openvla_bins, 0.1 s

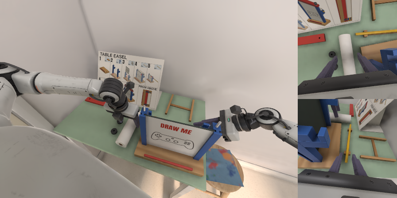R 233 147 557, -65 31 69, 39 -64 66, 38. L -96 116 563, 7 55 83, 94 23 -23, 82. Base. Camera 544, 0 -71 -70

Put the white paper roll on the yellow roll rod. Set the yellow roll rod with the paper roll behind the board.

128 132 132 128 128 127 77 127 135 134 128 128 128 162 128 128 128
